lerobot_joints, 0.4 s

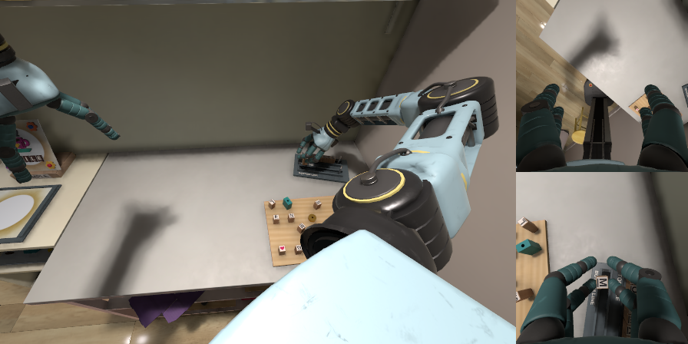R joints 48 99 -87 74 149 -51 -5, 356 -592 903, 40 34 -85, 64 -77 0, 13, tips 19 -15 131, 19 14 131, -19 15 131, -19 -15 131. L joints 122 -5 -106 48 -54 99 -40, 514 -31 1225, 0 0 -100, 0 -100 0, 112, tips 19 66 131, 19 -66 131, -19 -66 131, -19 66 131. Torso joints 760. Base. Camera 106 -61 1456, 44 -48 -76, -74 -68 0
{"right_j1.pos": 47.6, "right_j2.pos": 99.1, "right_j3.pos": -86.9, "right_j4.pos": 74.3, "right_j5.pos": 148.9, "right_j6.pos": -50.8, "right_j7.pos": -5.1, "right_grip.pos": 12, "right_thumb_x.pos": 18.6, "right_thumb_y.pos": -14.6, "right_thumb_z.pos": 131.0, "right_index_x.pos": 18.6, "right_index_y.pos": 14.5, "right_index_z.pos": 130.9, "right_middle_x.pos": -18.6, "right_middle_y.pos": 15.2, "right_middle_z.pos": 131.1, "right_ring_x.pos": -18.6, "right_ring_y.pos": -14.9, "right_ring_z.pos": 130.8, "left_j1.pos": 122.0, "left_j2.pos": -4.6, "left_j3.pos": -106.1, "left_j4.pos": 47.7, "left_j5.pos": -54.3, "left_j6.pos": 98.7, "left_j7.pos": -39.5, "left_grip.pos": 100, "left_thumb_x.pos": 18.6, "left_thumb_y.pos": 66.1, "left_thumb_z.pos": 131.0, "left_index_x.pos": 18.6, "left_index_y.pos": -66.1, "left_index_z.pos": 131.0, "left_middle_x.pos": -18.6, "left_middle_y.pos": -66.1, "left_middle_z.pos": 131.0, "left_ring_x.pos": -18.6, "left_ring_y.pos": 66.1, "left_ring_z.pos": 131.0, "t1.pos": 759.6, "forward.pos": 0.0, "left.pos": 0.0, "turn_left.pos": 0.0}

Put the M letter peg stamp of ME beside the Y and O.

{"right_j1.pos": 46.9, "right_j2.pos": 100.0, "right_j3.pos": -86.9, "right_j4.pos": 76.6, "right_j5.pos": 149.1, "right_j6.pos": -45.4, "right_j7.pos": 1.8, "right_grip.pos": 12, "right_thumb_x.pos": 18.6, "right_thumb_y.pos": -14.8, "right_thumb_z.pos": 131.0, "right_index_x.pos": 18.6, "right_index_y.pos": 14.8, "right_index_z.pos": 131.0, "right_middle_x.pos": -18.6, "right_middle_y.pos": 8.7, "right_middle_z.pos": 129.1, "right_ring_x.pos": -18.6, "right_ring_y.pos": -8.4, "right_ring_z.pos": 128.4, "left_j1.pos": 122.0, "left_j2.pos": -4.6, "left_j3.pos": -106.1, "left_j4.pos": 47.7, "left_j5.pos": -54.3, "left_j6.pos": 98.7, "left_j7.pos": -39.5, "left_grip.pos": 100, "left_thumb_x.pos": 18.6, "left_thumb_y.pos": 66.1, "left_thumb_z.pos": 131.0, "left_index_x.pos": 18.6, "left_index_y.pos": -66.1, "left_index_z.pos": 131.0, "left_middle_x.pos": -18.6, "left_middle_y.pos": -66.1, "left_middle_z.pos": 131.0, "left_ring_x.pos": -18.6, "left_ring_y.pos": 66.1, "left_ring_z.pos": 131.0, "t1.pos": 759.5, "forward.pos": 0.1, "left.pos": 0.0, "turn_left.pos": 0.0}
